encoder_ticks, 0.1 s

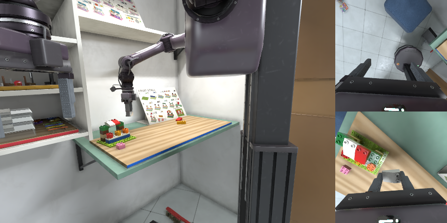R joints 104 51 -125 94 -65 7 -57, 496 -310 139, 0 0 -100, 14 -99 0, 47. L joints -9 114 5 130 -71 16 135, 348 351 259, 0 0 -100, 0 -100 0, 110. Torso joints 803. Base. Camera 100 560 308, 19 -97 -17, -98 -19 -4
3226,2631,629,3112,1305,2123,1399,47,1951,3348,2110,3525,1238,2227,3589,110,803,0,0,2048

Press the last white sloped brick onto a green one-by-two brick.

3241,2591,619,3103,1310,2144,1218,37,1951,3347,2109,3525,1237,2227,3589,110,803,0,0,2048
